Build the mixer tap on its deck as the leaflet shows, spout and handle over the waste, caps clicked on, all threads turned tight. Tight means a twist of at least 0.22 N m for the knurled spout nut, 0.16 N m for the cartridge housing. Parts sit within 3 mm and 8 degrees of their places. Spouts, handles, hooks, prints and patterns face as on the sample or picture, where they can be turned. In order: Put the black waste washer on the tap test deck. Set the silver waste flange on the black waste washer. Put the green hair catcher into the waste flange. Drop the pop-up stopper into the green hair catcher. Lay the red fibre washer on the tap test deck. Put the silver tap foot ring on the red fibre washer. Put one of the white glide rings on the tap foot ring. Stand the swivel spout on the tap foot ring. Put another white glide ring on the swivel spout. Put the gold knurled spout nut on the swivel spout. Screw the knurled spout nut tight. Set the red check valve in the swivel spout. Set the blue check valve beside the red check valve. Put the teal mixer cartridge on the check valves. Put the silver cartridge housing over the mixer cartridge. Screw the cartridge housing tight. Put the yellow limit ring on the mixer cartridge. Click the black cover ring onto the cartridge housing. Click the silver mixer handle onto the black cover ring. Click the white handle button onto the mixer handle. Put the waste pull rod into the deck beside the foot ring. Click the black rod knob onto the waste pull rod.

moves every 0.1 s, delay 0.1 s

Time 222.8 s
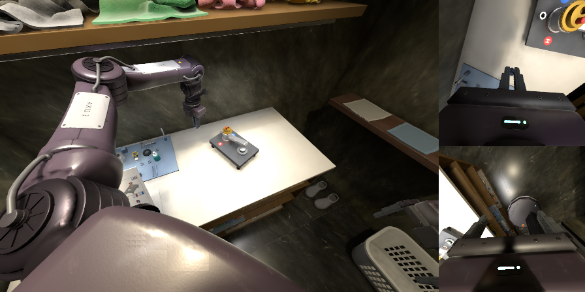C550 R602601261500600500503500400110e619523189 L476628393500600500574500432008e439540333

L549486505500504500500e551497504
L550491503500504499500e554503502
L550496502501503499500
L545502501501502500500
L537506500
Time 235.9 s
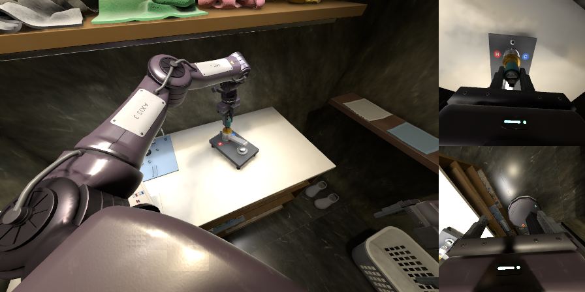C550 R602601261500600500503500400110e619523189 L511626394500600500574500568032e469542333

hold
L497499498
L496499497
hold
hold
L498499498
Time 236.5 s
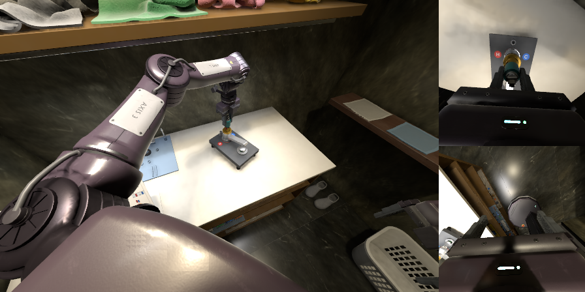C550 R602601261500600500503500400110e619523189 L510626394500600500574500567032e468541333

hold
L498500498
L499502498
L499504498500499500500
L499504498
L499505498
L499505498
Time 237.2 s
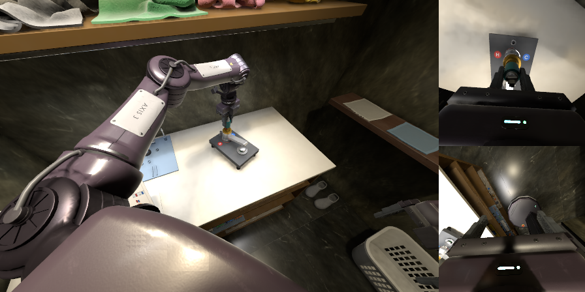C550 R602601261500600500503500400110e619523189 L510628394500600500573500568032e468543333

L498505498
L498504499
L498504499
L498504498
L498504498
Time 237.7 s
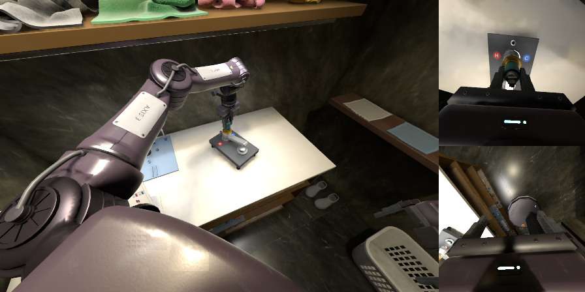C550 R602601261500600500503500400110e619523189 L510630394500600500573500568032e469544333

L498505498
L498506498
L498499499
hold
hold
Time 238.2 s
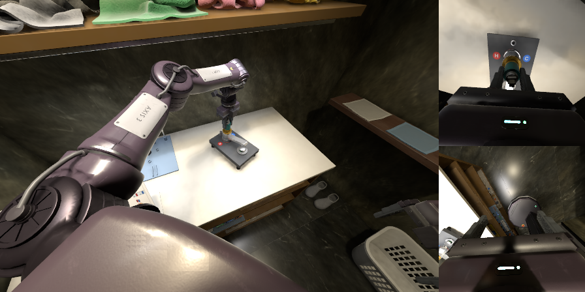C550 R602601261500600500503500400110e619523189 L510631395500600500573500568032e469545334

hold
hold
L498500498
L498500498500500500510
hold
hold
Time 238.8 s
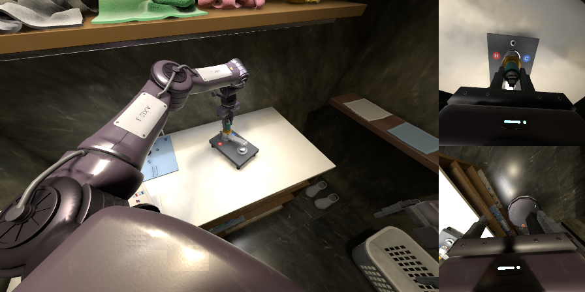C550 R602601261500600500503500400110e619523189 L510631395500600500573500568032e469545333

hold
hold
L498499497
hold
L498499498
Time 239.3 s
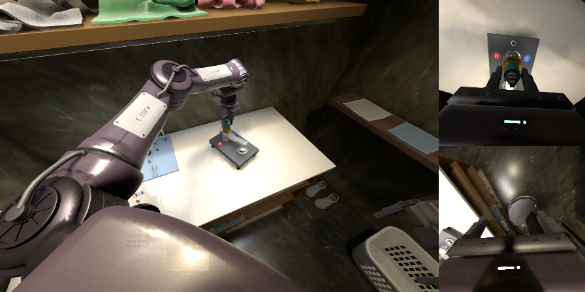C550 R602601261500600500503500400110e619523189 L510631394500600500573500568042e469544333

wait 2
L498500498500500500460
L498499498500500500460
L499499498500500500460
hold
L498500498500500500466
hold
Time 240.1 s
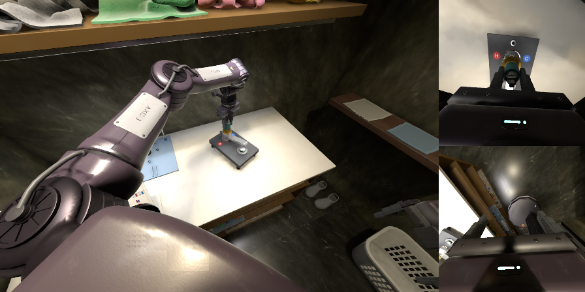C550 R602601261500600500503500400110e619523189 L510631394500600500573500568032e469545333

hold
L498500498500503500500
L498500498500507500500
hold
L498500497500502500510
hold
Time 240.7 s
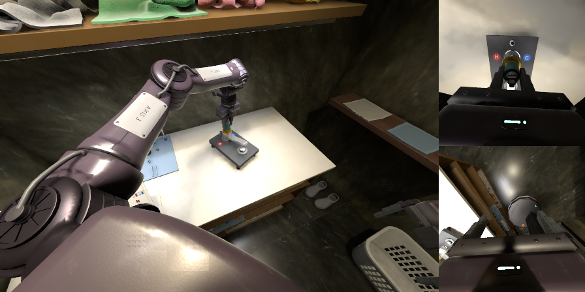C550 R602601261500600500503500400110e619523189 L510631394500600500577500563032e469544333

L498500498
hold
hold
hold
L498488498
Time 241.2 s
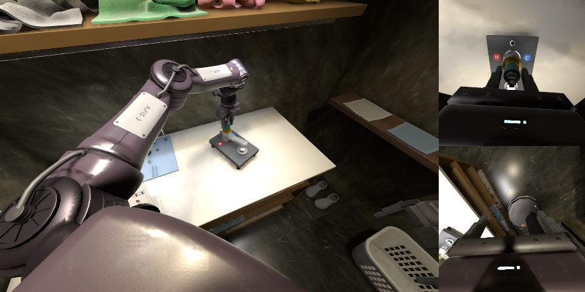C550 R602601261500600500503500400110e619523189 L510631394500600500578500563042e469544333

L498476498
L499468498
L499469497
L498475498
L496484498500500500511
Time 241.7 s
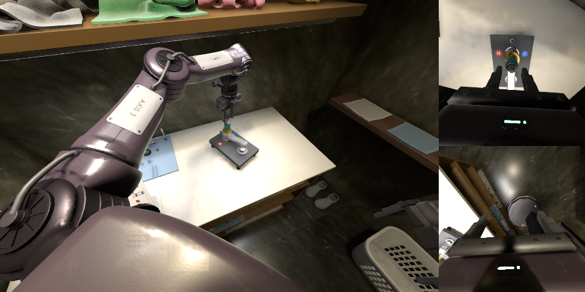C550 R602601261500600500503500400110e619523189 L510618394500600500578500563042e469538333

L488492500
L477498501500501500500e487495502
L466505502499502500500e476495502
L459511502500503500500e471502504
L456520500500503500500e467508504
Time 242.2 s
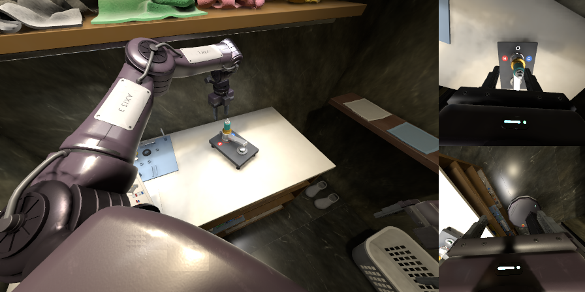C550 R602601261500600500503500400110e619523189 L497617396500600500579500561053e457534334

L456527498500503500500e466509502
L455528496500503500500
L454525493500503500500
L451519490500503500500
L449513487500503500500
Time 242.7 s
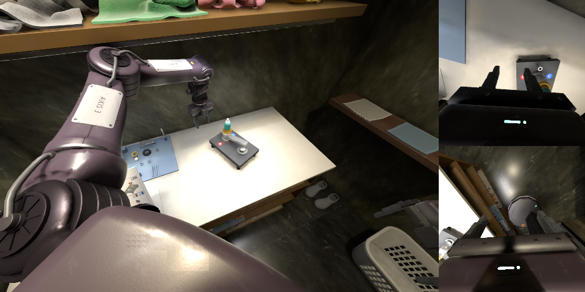C550 R602601261500600500503500400110e619523189 L475631394500600500583500556053e440538333

L449509486500503500500
L450508486500503500500
L450508486500503500500e464510485
L449509485500503500500e465511483
L449509485500503500500
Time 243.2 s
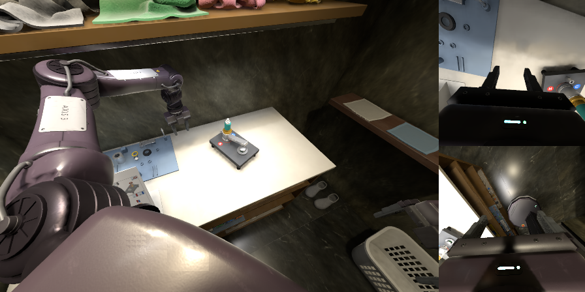C550 R602601261500600500503500400110e619523189 L445637386500600500586500551053e413542324

L450508485500503500500
L449507485500503500500
L449508485500503500500
L450508486500503500500
L450508486500503500500e481514482
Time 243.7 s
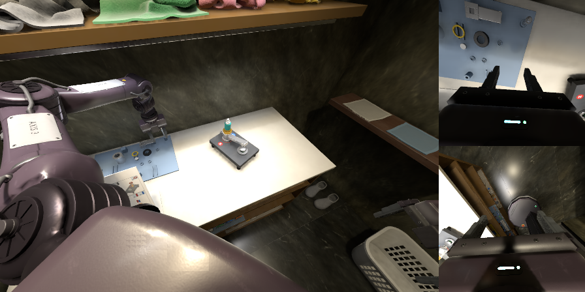C550 R602601261500600500503500400110e619523189 L420641380500600500589500546053e400546314

L450508486500503501500
L450508485500503501500
L450508486500503500500
L450508485500503500500
L450508485500503500500
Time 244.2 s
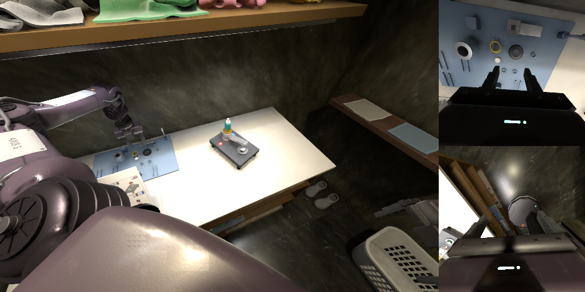C550 R603600261500600500503500400110e619523190 L392646372500600500591500541053e392552304

L451508485500503500500
L454507487501503501500
L459506488501502501500
L470507491500502500500
L482507494
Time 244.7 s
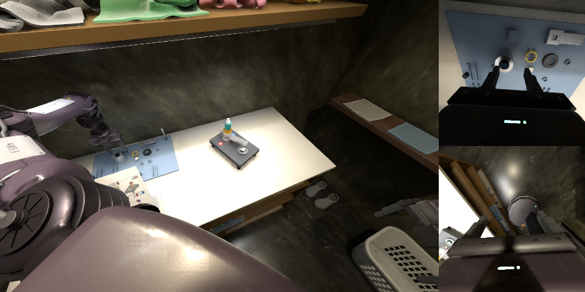C550 R603600261500600500503500400110e620523190 L367651366500600500593500536053e389553300

L492507497
L497506498
hold
hold
L501499498
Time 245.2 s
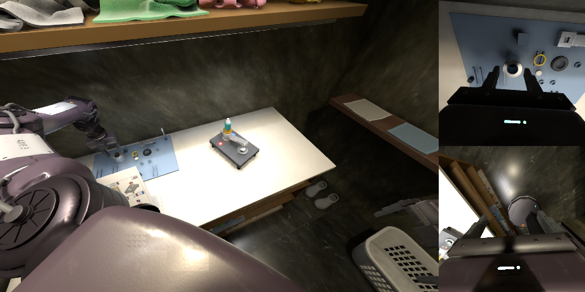C550 R603600261500600500503500400110e620523190 L364654365500600500594500535053e391554302

hold
L500500498
L500508499
L501517499
L501522499
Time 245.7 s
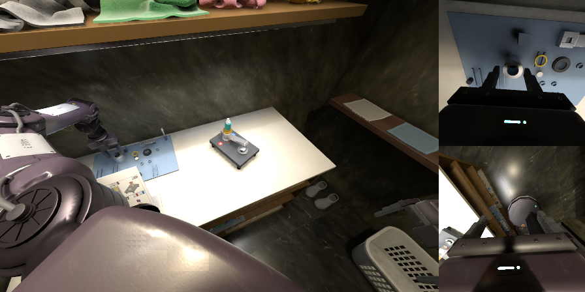C550 R603600261500600500503500400110e620523190 L364657365500600500593500536053e391554303

L500522499
L500517498
L501511497e503507503
L501506498e502508501
L499503498501500501500
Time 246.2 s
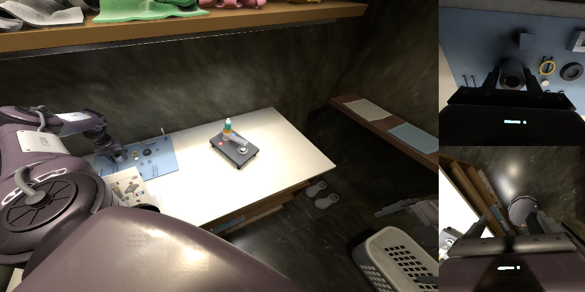C550 R603600261500600500503500400110e620523189 L364667365501600499593500535053e394556307

L500501499
hold
hold
L501499499500500500460
L501499499500500500460
L500498499500500500460
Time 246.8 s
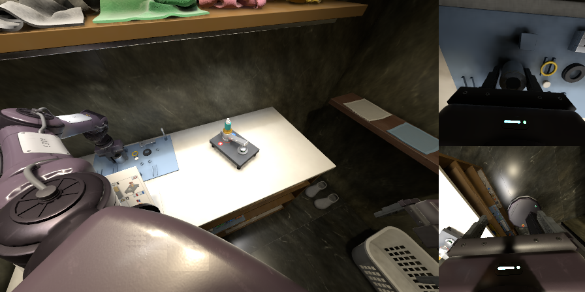C550 R603600261500600500503500400110e620523190 L364668365500600500594500535053e394558307

hold
L500499498500500500490
L501499498500500500490
L501498498500500500490
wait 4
L501498499
L503497500
